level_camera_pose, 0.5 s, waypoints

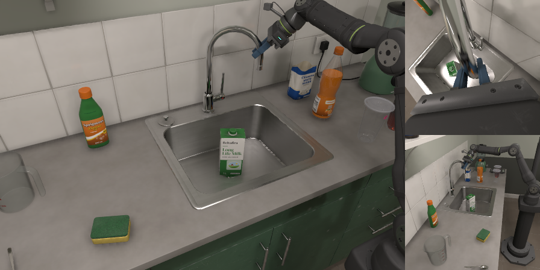R 193 463 1074, -66 74 12, 18 0 98, 23. Camera 732, 0 62 79, 100 0 0
R548616519434574512518500598023

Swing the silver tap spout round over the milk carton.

R545616507439574529543500590019
